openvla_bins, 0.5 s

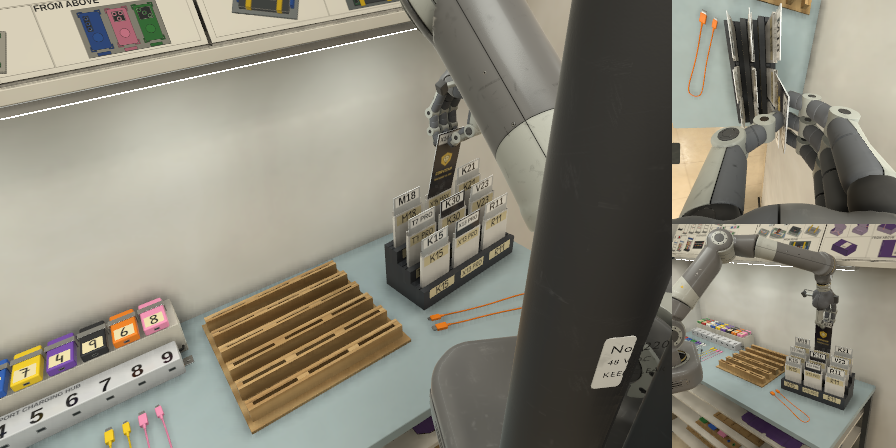R 262 -201 974, -11 72 68, -57 -61 55, 0, tips 0 -11 175, 30 9 178, 0 9 177, -30 8 178. Camera 735, -11 -84 -53

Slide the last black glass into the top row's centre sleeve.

120 163 155 136 132 120 0 128 128 128 128 128 128 128 128 128 128 128 128
